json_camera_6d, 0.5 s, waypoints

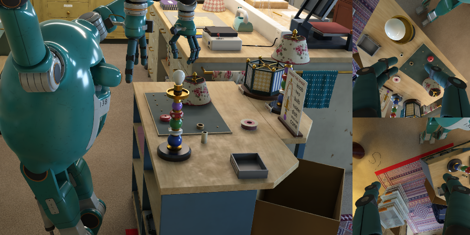R -112 -133 1226, -6 91 42, 11 -41 90, 126, tips 0 -75 146, 12 74 147, -12 74 147. L 27 -227 1720, -6 90 44, -77 -32 55, 56, tips 0 37 145, 12 -36 146, -12 -36 146. Base. Camera 1651, 6 -91 -42
{"right": {"position": [-0.112, -0.133, 1.226], "rotation": [-0.992, -0.098, 0.081, 0.115, -0.410, 0.905], "gripper": 0.126, "thumb": [0.000, -0.075, 0.146], "index": [0.012, 0.074, 0.147], "middle": [-0.012, 0.074, 0.147]}, "left": {"position": [0.027, -0.227, 1.720], "rotation": [-0.638, 0.307, -0.706, -0.768, -0.320, 0.555], "gripper": 0.056, "thumb": [0.000, 0.037, 0.145], "index": [0.012, -0.036, 0.146], "middle": [-0.012, -0.036, 0.146]}, "base": [0.000, 0.000, 0.000]}

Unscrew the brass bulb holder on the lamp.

{"right": {"position": [-0.112, -0.133, 1.226], "rotation": [-0.992, -0.098, 0.082, 0.115, -0.411, 0.904], "gripper": 0.126, "thumb": [0.000, -0.075, 0.146], "index": [0.012, 0.074, 0.147], "middle": [-0.012, 0.074, 0.147]}, "left": {"position": [0.013, -0.196, 1.649], "rotation": [-0.870, 0.166, -0.464, -0.490, -0.395, 0.777], "gripper": 0.056, "thumb": [0.000, 0.037, 0.145], "index": [0.012, -0.036, 0.146], "middle": [-0.012, -0.036, 0.146]}, "base": [0.000, 0.000, 0.000]}
